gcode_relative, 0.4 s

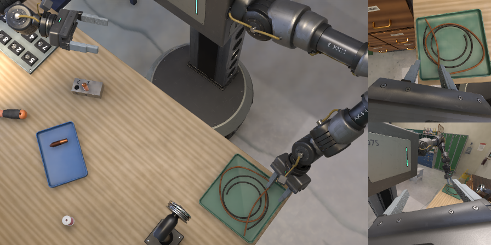R 376 -74 342, -49 86 -13, 78 50 37, 110. L 353 568 60, 51 3 -86, -28 -94 -19, 46. Camera 691 496 1372, -24 -21 -95, -63 78 -1

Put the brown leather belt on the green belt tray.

T2 G91 G1 X4.5 Y37.4 Z41.3 A11.1 B8.8 C3.8 S46.2
